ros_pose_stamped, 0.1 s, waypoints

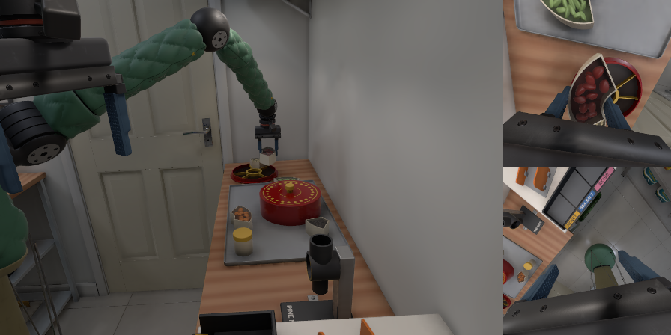R 637 80 1307, 0 0 -100, 0 -100 0, 110. L 258 1076 961, 0 -1 -100, -83 -56 0, 58. Base. Camera 983 -77 1411, -54 76 -35, 82 56 -5
right_pose: {position: {x: 0.6367, y: 0.0802, z: 1.3065}, orientation: {x: 1.000, y: 0.000, z: -0.001, w: 0.001}}
right_gripper: {position: 0.1100}
left_pose: {position: {x: 0.2585, y: 1.0760, z: 0.9605}, orientation: {x: 0.882, y: -0.471, z: 0.003, w: 0.003}}
left_gripper: {position: 0.0578}
base: {forward: 0.0000, left: 0.0000, turn_left: 0.000}

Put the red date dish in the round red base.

right_pose: {position: {x: 0.6371, y: 0.0798, z: 1.3063}, orientation: {x: 1.000, y: 0.000, z: -0.001, w: 0.000}}
left_pose: {position: {x: 0.2386, y: 1.1050, z: 0.9338}, orientation: {x: 0.865, y: -0.501, z: 0.000, w: 0.002}}
left_gripper: {position: 0.0488}
base: {forward: 0.0005, left: -0.0008, turn_left: -0.001}
